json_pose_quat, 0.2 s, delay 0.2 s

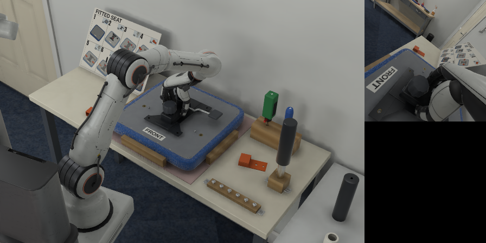R 643 -64 104, -1 -1 -100, 24 97 -1, 50, tips 22 30 177, 30 101 178, 6 102 178, -17 102 173, -39 99 155. Base. Camera -748 -687 1298, 71 30 -64, 40 -92 0
{"arm": {"position": [0.643, -0.064, 0.104], "rotation": [0.004, -0.123, -0.992, 0.005], "gripper": 0.050, "thumb": [0.022, 0.030, 0.177], "index": [0.030, 0.101, 0.178], "middle": [0.006, 0.102, 0.178], "ring": [-0.017, 0.102, 0.173], "little": [-0.039, 0.099, 0.155]}, "base": [0.000, 0.000, 0.000]}

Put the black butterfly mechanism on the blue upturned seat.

{"arm": {"position": [0.642, -0.063, 0.100], "rotation": [0.002, -0.124, -0.992, 0.008], "gripper": 0.035, "thumb": [0.022, 0.065, 0.168], "index": [0.029, 0.082, 0.174], "middle": [0.006, 0.093, 0.175], "ring": [-0.018, 0.098, 0.172], "little": [-0.039, 0.098, 0.155]}}
